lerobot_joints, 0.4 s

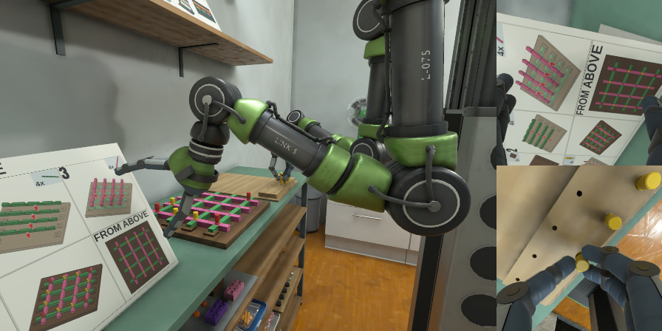R joints 34 -7 117 39 -98 113, 403 -354 67, 0 0 -100, -72 -69 0, 6, tips 0 -12 146, 12 11 147, -12 11 147. L joints 12 -15 135 0 -104 0, 471 301 167, 81 17 -56, -55 -12 -83, 126, tips 0 75 145, 12 -74 147, -12 -74 147. Torso joints 663. Base. Camera 101 659 336, 40 -89 -21, -91 -41 0
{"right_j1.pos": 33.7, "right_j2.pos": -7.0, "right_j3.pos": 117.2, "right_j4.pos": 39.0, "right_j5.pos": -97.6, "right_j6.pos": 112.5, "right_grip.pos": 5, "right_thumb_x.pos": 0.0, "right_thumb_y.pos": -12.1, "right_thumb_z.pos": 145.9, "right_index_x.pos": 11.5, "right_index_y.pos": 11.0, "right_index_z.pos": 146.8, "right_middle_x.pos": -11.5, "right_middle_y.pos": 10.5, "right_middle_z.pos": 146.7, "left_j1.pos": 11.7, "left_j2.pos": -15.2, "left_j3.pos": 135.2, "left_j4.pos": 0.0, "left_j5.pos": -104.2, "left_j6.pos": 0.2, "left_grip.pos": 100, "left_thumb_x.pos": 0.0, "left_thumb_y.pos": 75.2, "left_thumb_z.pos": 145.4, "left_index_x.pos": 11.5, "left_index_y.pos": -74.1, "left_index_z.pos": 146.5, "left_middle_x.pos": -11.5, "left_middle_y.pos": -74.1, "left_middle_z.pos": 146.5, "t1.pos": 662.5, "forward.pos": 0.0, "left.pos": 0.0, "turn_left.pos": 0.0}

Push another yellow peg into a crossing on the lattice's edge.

{"right_j1.pos": 17.7, "right_j2.pos": -1.9, "right_j3.pos": 116.4, "right_j4.pos": 33.4, "right_j5.pos": -92.9, "right_j6.pos": 127.1, "right_grip.pos": 0, "right_thumb_x.pos": 0.0, "right_thumb_y.pos": -4.4, "right_thumb_z.pos": 143.5, "right_index_x.pos": 11.5, "right_index_y.pos": 8.0, "right_index_z.pos": 144.8, "right_middle_x.pos": -11.5, "right_middle_y.pos": 5.2, "right_middle_z.pos": 145.7, "left_j1.pos": 11.7, "left_j2.pos": -15.2, "left_j3.pos": 135.2, "left_j4.pos": 0.0, "left_j5.pos": -104.3, "left_j6.pos": 0.2, "left_grip.pos": 100, "left_thumb_x.pos": 0.0, "left_thumb_y.pos": 75.2, "left_thumb_z.pos": 145.4, "left_index_x.pos": 11.5, "left_index_y.pos": -74.1, "left_index_z.pos": 146.5, "left_middle_x.pos": -11.5, "left_middle_y.pos": -74.1, "left_middle_z.pos": 146.5, "t1.pos": 662.5, "forward.pos": -0.1, "left.pos": -0.2, "turn_left.pos": 0.0}
